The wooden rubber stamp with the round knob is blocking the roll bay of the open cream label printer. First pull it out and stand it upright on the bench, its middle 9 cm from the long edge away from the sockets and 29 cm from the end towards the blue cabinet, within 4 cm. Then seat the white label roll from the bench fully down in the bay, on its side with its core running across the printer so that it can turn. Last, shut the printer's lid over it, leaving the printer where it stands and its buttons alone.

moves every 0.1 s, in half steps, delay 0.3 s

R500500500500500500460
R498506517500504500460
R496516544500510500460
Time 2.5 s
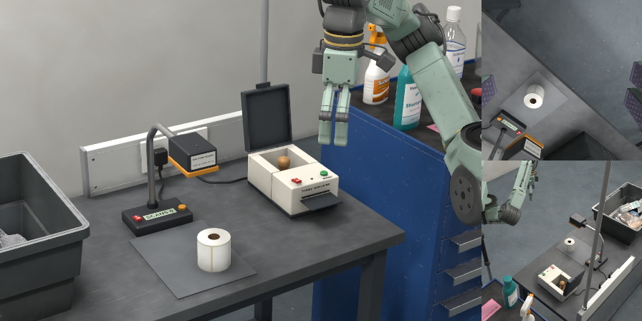C526 R545635561500600500477500403120e588614629

R492526577500516500460
R489536603500520500460
R487542617500524500460e572542538
R487544624500526500463e597518524
R487544627502528499500e606496509
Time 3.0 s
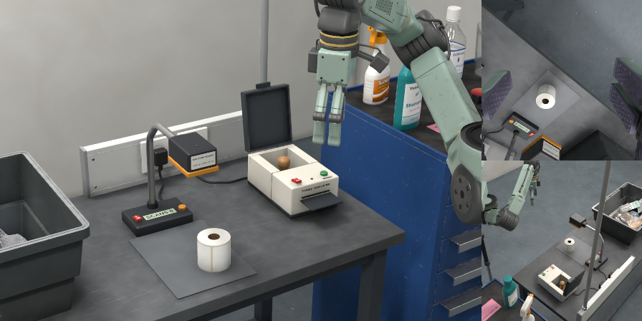C526 R543640575500600500467500406087e595622636

R486542625503526500500e579508507
R484544626501526502500e570504502
R485544623501526502500e556504500
R485544628503528500500e540510502
R486542625503526500500e522524508
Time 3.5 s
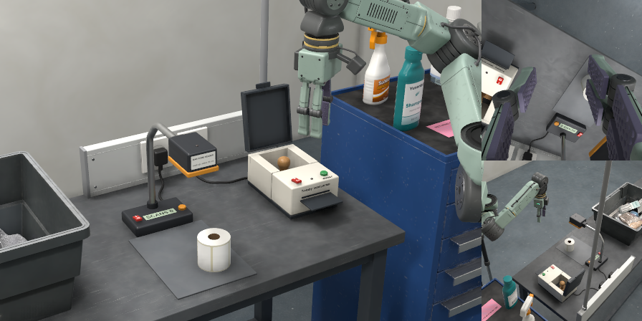C526 R540651607500600499446499416050e616626640

R484544626501526502500e511530511
R486544625501526502500e503528510
R485544623503526500500e495524509
R484544626503528500500e486522508
R485548623503526500500e480526510
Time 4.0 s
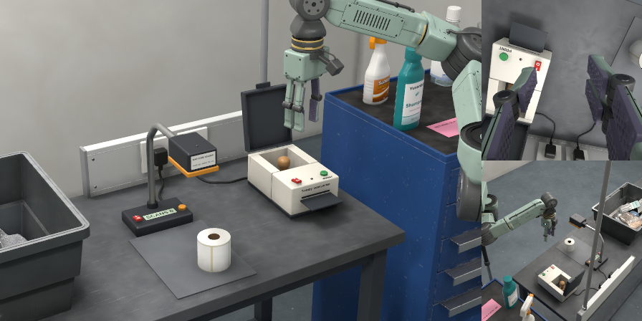C526 R536663639500600499428499431050e622631641

R485556618503524500500e476530511
R485562605503518500500e475530510
R487566591503514500500e476532508
R488558570501510502500e482528506
R491544550501506502500
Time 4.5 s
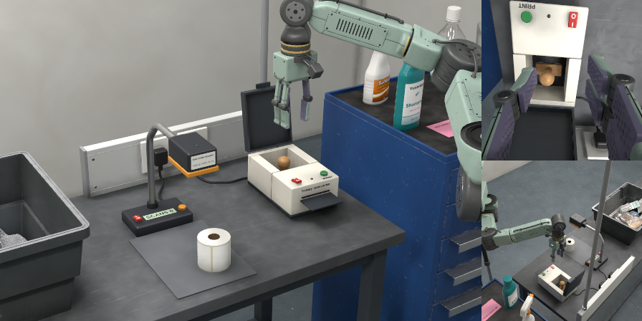C526 R533678672501600499414500449050e616638644

R494524528
R497508510
R498500501503500500500
hold
R498500501
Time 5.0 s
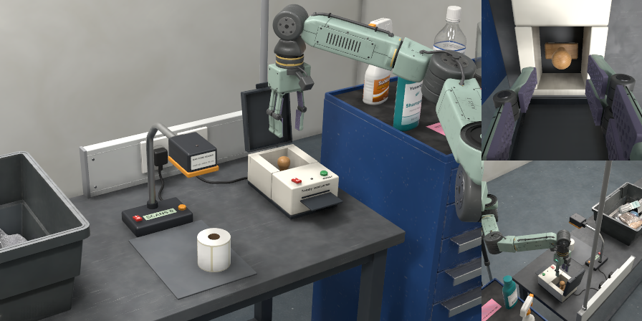C526 R532686681500600499412500452050e612643645

hold
R498504501
R497524502
R496548505
R495570509500502500500
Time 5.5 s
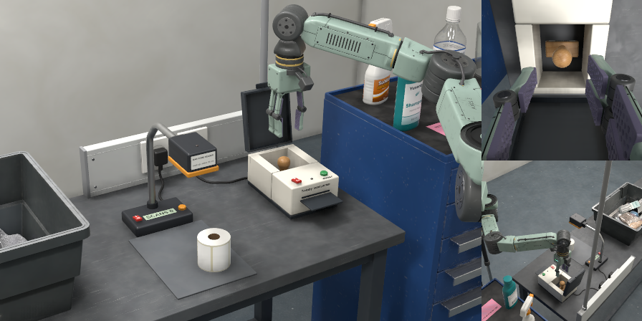C526 R532686681500600500412500452050e612643645

R496576511501502502500
R495570506e504532505
R500560503e505524504
R498548501e504520502
R500536500500500500468
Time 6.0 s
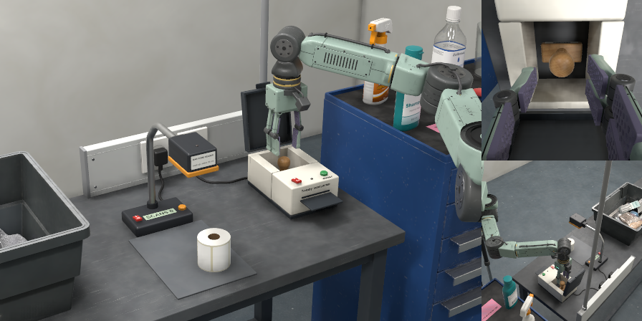C526 R530703683500600500412500453050e613652647

R500522500
R500510500
hold
hold
hold
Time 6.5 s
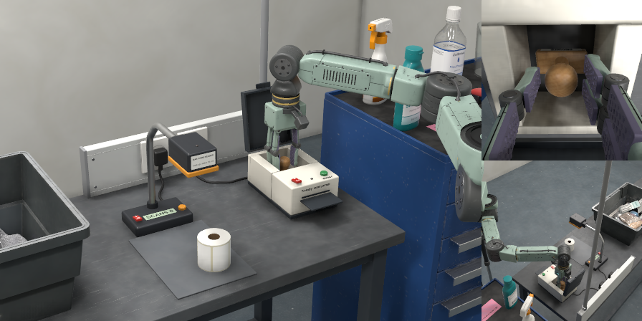C526 R530710683500600500412500453031e613655647

R500494500
R500474500
R500446500
R500420500
R502408499e492450493
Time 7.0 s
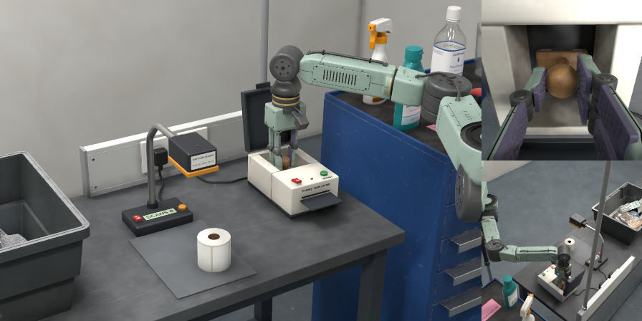C526 R530709683500600500412500453029e613655647

R501406494500496500500e491446492
R498410484500490500500e493452491
R494436459500476500500e502472493
R492468435500460500500e510486497
R492490418499450498500e517498499
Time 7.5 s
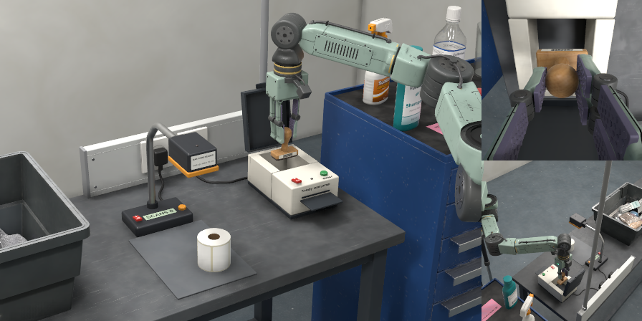C526 R530686682499600500413500450029e612643645

R491498413499448498500e514498499
R492502415499450498500e512484496
R491504413497448500500e511478494
R491502413497448500500e508488497
R491502416498448501500
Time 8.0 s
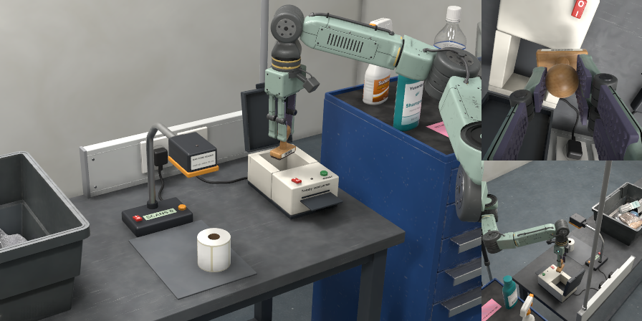C526 R528682662500600501441501420029e615640645

R489502415500448500500
R489502415499448498500e488504501
R491502413499448498500e483500501
R491502413500448500500e480502500
R491504413498448501500e476508501
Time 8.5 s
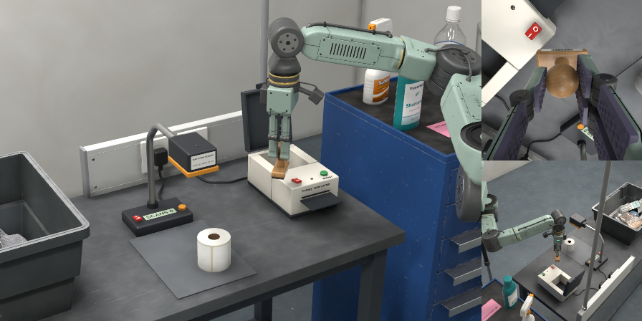C526 R526683640500600501483501401029e614640644

R491512421497452500500e474514502
R492536435499462498500e478520504
R495564458500474500500e485534507
R497580480e496542508
R499582493498496501500e501542507
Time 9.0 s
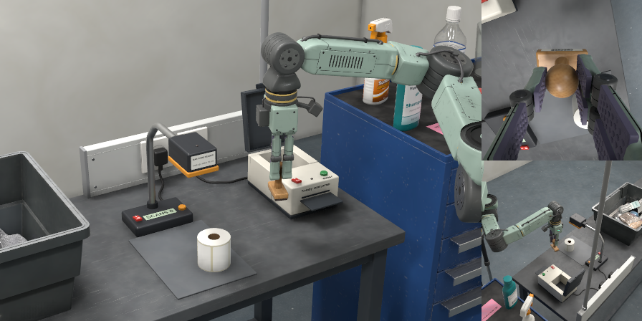C526 R524686619500600501526501403029e609642645

R500570500e501532504
R500550500500500500500
R500524500
hold
hold
